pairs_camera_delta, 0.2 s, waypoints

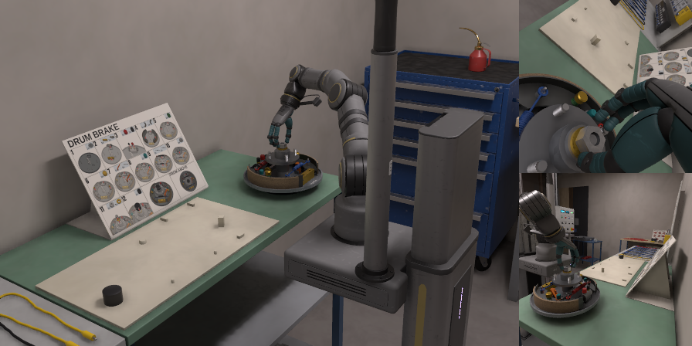R 70 -98 2009, 2 92 39, -72 29 -63, 35, tips 13 16 104, 20 63 105, 6 63 105. Base. Camera 1689, -3 -92 -38

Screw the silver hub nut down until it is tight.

position x=+1 y=+3 z=-1 rotation rx=-1.0 ry=-19.7 rz=-8.6 grip=-1 thumb thumb_x=+0 thumb_y=+0 thumb_z=+0 index index_x=+0 index_y=+0 index_z=+0 middle middle_x=+0 middle_y=+0 middle_z=+0 | base forward=+0 left=+0 turn_left=+0.0
